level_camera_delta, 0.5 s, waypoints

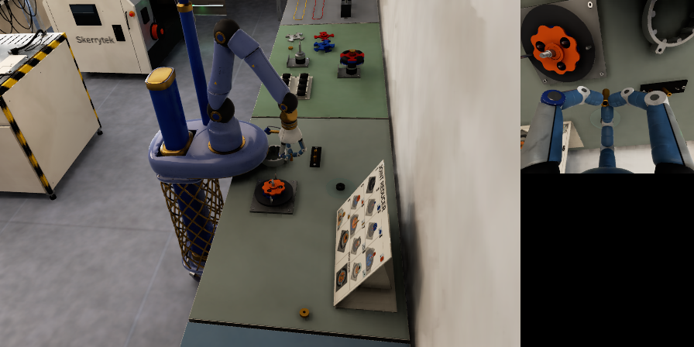R 22 1112 1403, 1 100 1, 72 -1 69, 7, tips 0 -15 132, 9 5 132, -9 5 131. Base. Camera 1249, -6 65 76, 100 9 0

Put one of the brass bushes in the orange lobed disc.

R450523414499486501493t500505497i495496497m505497496 B500500500
